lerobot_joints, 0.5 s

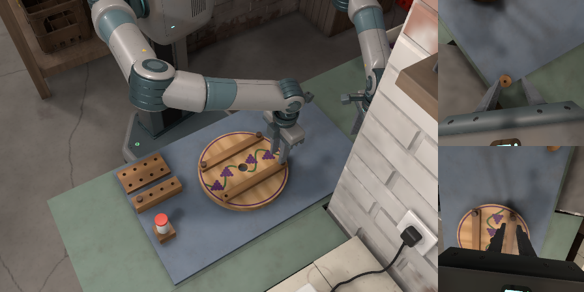R joints 104 21 -112 88 -76 74 -18, 659 -89 886, 0 0 -100, 99 -16 0, 30. L joints 94 17 -104 57 -80 82 -83, 770 153 857, -2 0 -100, -85 53 1, 58. Torso joints 632. Base. Camera 1108 -698 1966, -44 37 -81, 65 76 -1
{"right_j1.pos": 103.8, "right_j2.pos": 20.8, "right_j3.pos": -112.1, "right_j4.pos": 87.6, "right_j5.pos": -76.3, "right_j6.pos": 73.6, "right_j7.pos": -18.4, "right_grip.pos": 23, "left_j1.pos": 93.7, "left_j2.pos": 17.3, "left_j3.pos": -103.9, "left_j4.pos": 57.4, "left_j5.pos": -79.7, "left_j6.pos": 81.6, "left_j7.pos": -83.4, "left_grip.pos": 45, "t1.pos": 632.1, "forward.pos": 0.0, "left.pos": 0.0, "turn_left.pos": 0.0}

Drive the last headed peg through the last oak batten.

{"right_j1.pos": 109.0, "right_j2.pos": 40.8, "right_j3.pos": -116.2, "right_j4.pos": 105.8, "right_j5.pos": -79.7, "right_j6.pos": 73.3, "right_j7.pos": -20.4, "right_grip.pos": 23, "left_j1.pos": 92.6, "left_j2.pos": 14.3, "left_j3.pos": -103.7, "left_j4.pos": 50.4, "left_j5.pos": -79.7, "left_j6.pos": 81.6, "left_j7.pos": -86.7, "left_grip.pos": 45, "t1.pos": 631.0, "forward.pos": 0.0, "left.pos": 0.0, "turn_left.pos": 0.0}
